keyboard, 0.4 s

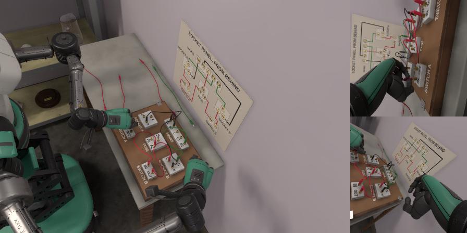R 124 732 298, 9 95 30, 27 -31 91, 5, tips 18 33 107, 18 62 107, 6 43 75, -10 40 66, -21 39 60. L -102 830 542, 19 77 60, -98 14 12, 0, tips 18 -36 106, 19 -55 108, 6 -45 63, -10 -43 56, -22 -42 51. Base. Camera 900, 8 82 57, 99 -10 0

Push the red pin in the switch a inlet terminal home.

L> d3 r22 s12 k12 e2 z5 thumb 0 4 0 index -1 -5 0 middle 0 1 4 ring 0 0 3 little -1 -1 3
